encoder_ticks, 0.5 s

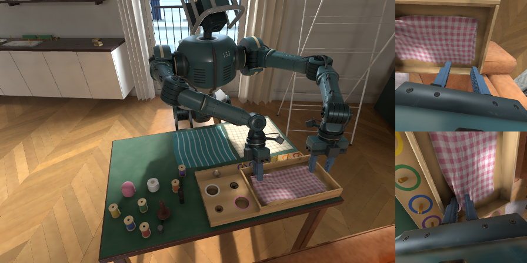R joints 96 -1 -114 75 -103 64 -7, 545 57 29, 41 0 -91, 91 1 41, 16. L joints 96 32 -101 63 95 -78 20, 619 238 97, 14 -2 -99, 19 98 1, 44. Torso joints 287. Base. Camera 1037 -274 666, -78 16 -61, 23 97 -3
3137,2037,753,2905,872,2772,1966,16,3137,2412,899,2769,3126,1164,2273,44,287,0,0,2048

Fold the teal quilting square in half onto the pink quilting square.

3155,2045,761,2930,879,2786,1975,16,3160,2432,893,2807,3153,1139,2074,44,286,0,0,2048
